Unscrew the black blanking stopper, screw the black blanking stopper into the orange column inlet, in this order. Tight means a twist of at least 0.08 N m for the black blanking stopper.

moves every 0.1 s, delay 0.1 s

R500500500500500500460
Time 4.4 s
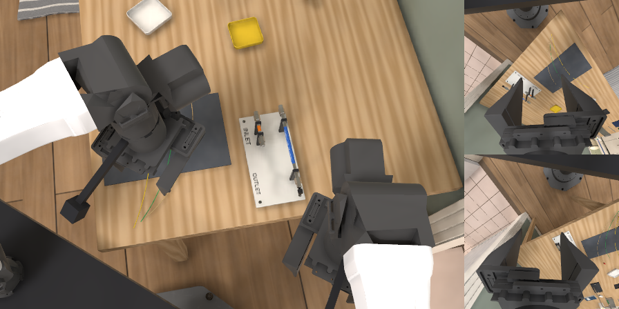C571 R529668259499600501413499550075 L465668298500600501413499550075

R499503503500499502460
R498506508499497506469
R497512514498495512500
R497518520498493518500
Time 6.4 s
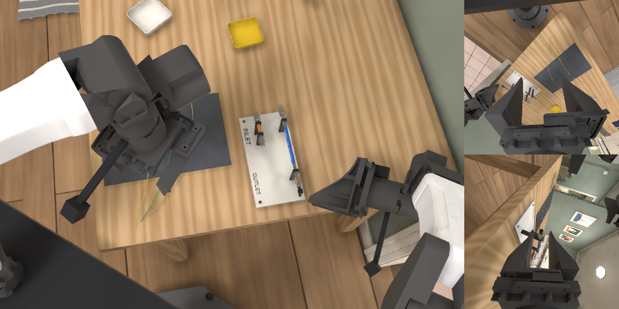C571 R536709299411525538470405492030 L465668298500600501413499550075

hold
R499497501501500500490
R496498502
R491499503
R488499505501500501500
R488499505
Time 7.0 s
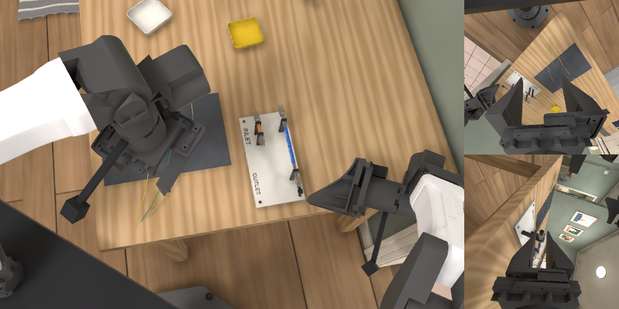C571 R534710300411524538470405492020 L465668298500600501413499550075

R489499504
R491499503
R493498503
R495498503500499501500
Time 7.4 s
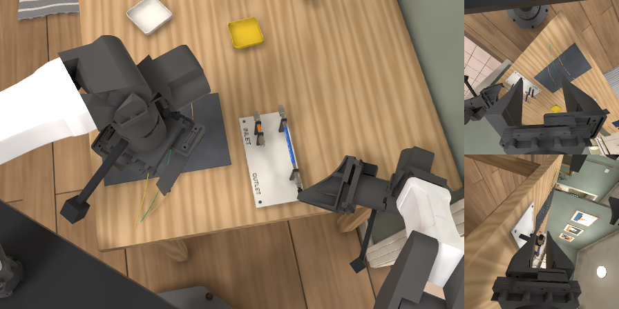C571 R531711301411524539471405492020 L465668298500600501413499550075

hold
hold
R499499501501500500500
hold
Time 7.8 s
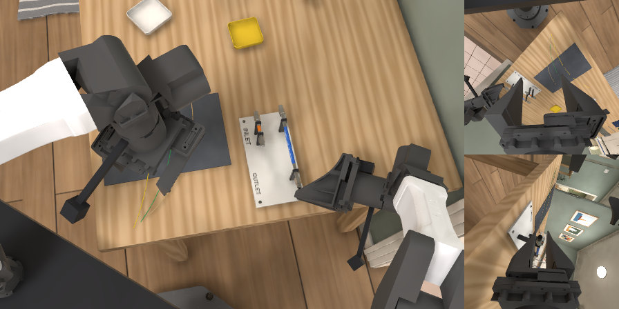C571 R530711302411524538471405492020 L465668298500600501413499550075

hold
hold
R498499500500500500497
R497500501500500500480
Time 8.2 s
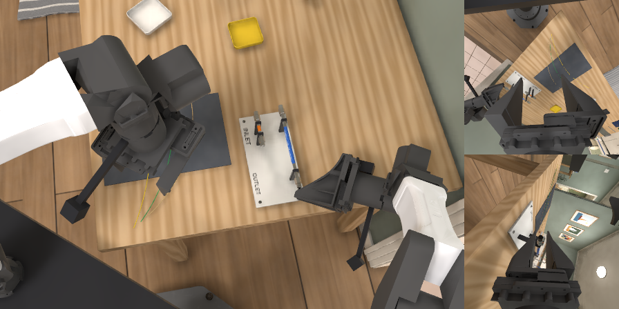C571 R530711302411524538471405492018 L465668298500600501413499550075

hold
hold
hold
R498499500501500498500
R498500501502500491500
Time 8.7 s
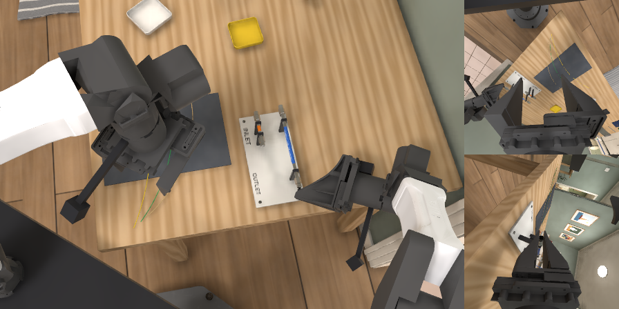C571 R530711302411524538471405492008 L465668298500600501413499550075

R498501501503500481500
R499503502505501469500
R499504503507502460500
R500505504508502455500
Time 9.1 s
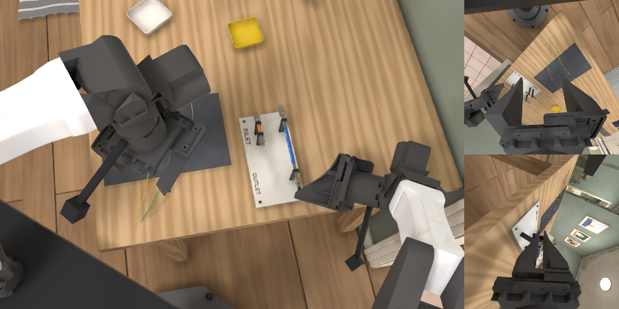C571 R529712302421546541445417488008 L465668298500600501413499550075

R502504504508501454500
R502504504509501455500
R503503504509502455500
R504503503509503455500
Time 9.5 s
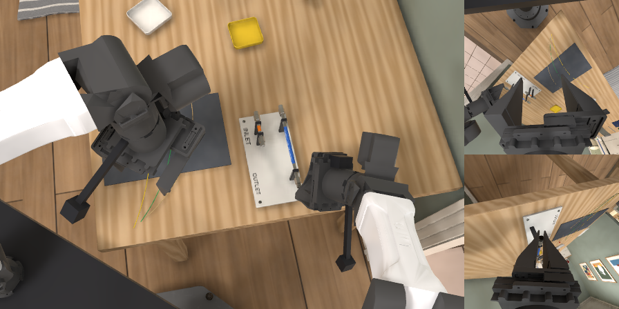C571 R529713303462578549408465484008 L465668298500600501413499550075

R504503502509503455500
R505505500508502455500
R506507499507502456500
R507506498507502457500
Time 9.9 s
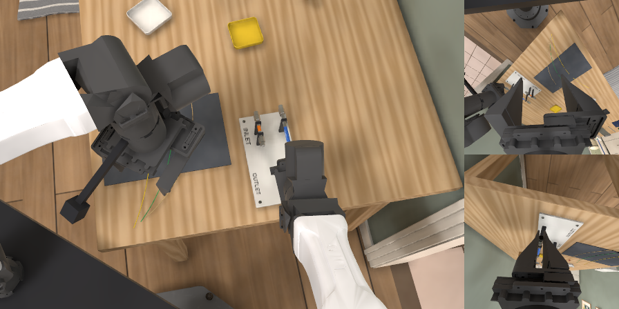C571 R530715304514580558405527486008 L465668298500600501413499550075

R507505497507503456500
R508503497507502455500
R508501497507502456500
R505500497505501465500
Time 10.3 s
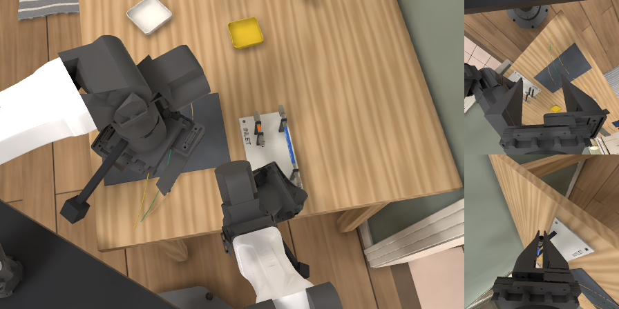C571 R533715303557552564436577494008 L465668298500600501413499550075

R504501497504501475500
R503501497501501487500
R503502497500501494500
hold
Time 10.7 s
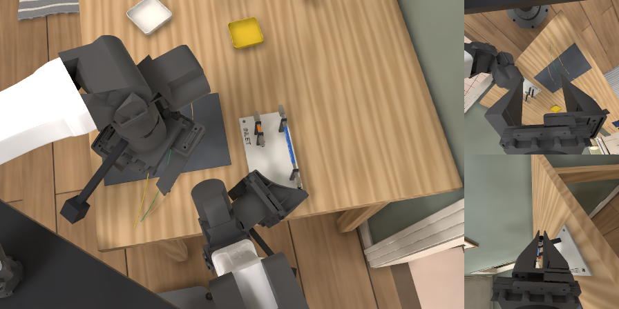C571 R533714303569530566461592499008 L465668298500600501413499550075

hold
R503503497499501499510
R502503497499501499509
hold
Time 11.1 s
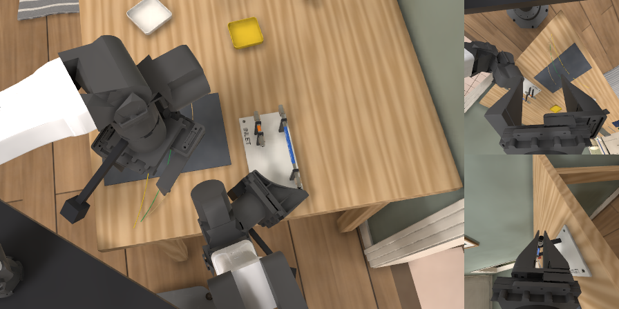C571 R533714303569530566461592500018 L465668298500600501413499550075

hold
R502503498499501500500
R501502501498500508500
R499500505497499518500
R498497506496499532500
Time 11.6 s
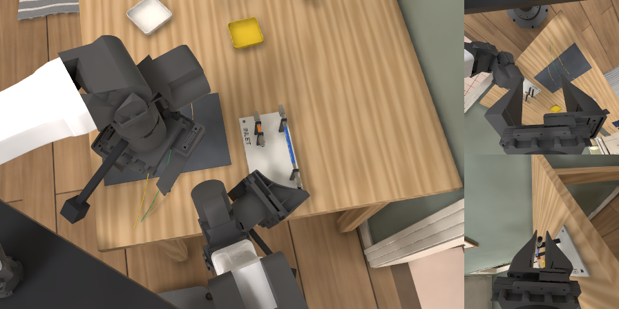C571 R533715303567535565455589498017 L465668298500600501413499550075

R496497504494499543500
R495497500492499548500
R494497498491499548500
R494497497491498548500
